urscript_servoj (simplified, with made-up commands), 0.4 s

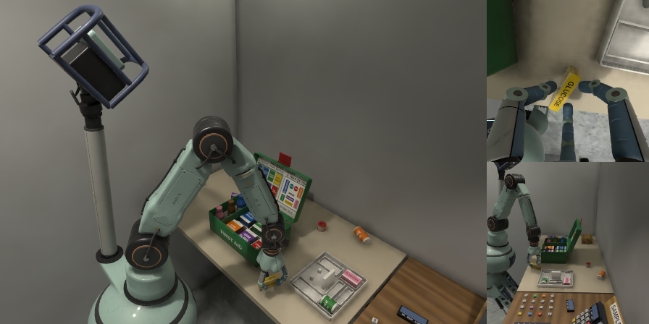R joints 34 21 130 11 23 66, 284 -205 39, -1 1 -100, -35 -94 0, 39, tips 0 -28 146, 24 14 146, -24 14 146. Torso joints 277. Base. Camera -263 -696 962, 57 64 -51, 75 -67 -1
servoj([0.5901, 0.3716, 2.2700, 0.1927, 0.4049, 1.1604])
rq_move(184)
set_thumb([0.000, -0.028, 0.146])
set_index([0.024, 0.014, 0.146])
set_middle([-0.024, 0.014, 0.146])
set_torso([0.277])
set_base([0.000, 0.000, 0.0000])

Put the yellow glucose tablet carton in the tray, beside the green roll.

servoj([0.5908, 0.3724, 2.2724, 0.1959, 0.4002, 1.1570])
rq_move(199)
set_thumb([0.000, -0.024, 0.147])
set_index([0.020, 0.012, 0.146])
set_middle([-0.020, 0.011, 0.147])
